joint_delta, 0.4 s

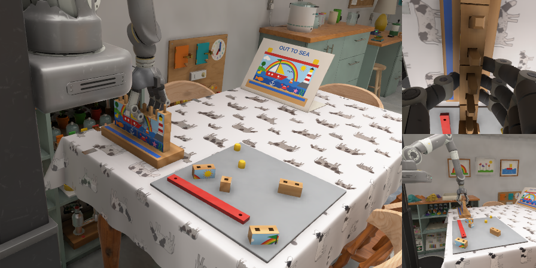R joints -36 48 -6 118 10 13 17, 453 231 130, 5 0 -100, 100 -1 5, 24, tips 0 -24 175, 30 24 177, 0 24 178, -30 24 177. Torso joints 936. Base. Camera -275 -646 612, 68 59 -43, 68 -73 8

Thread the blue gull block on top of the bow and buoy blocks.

R495474494510493519497505t500497500i500503500m500503500r500503500 B500500500
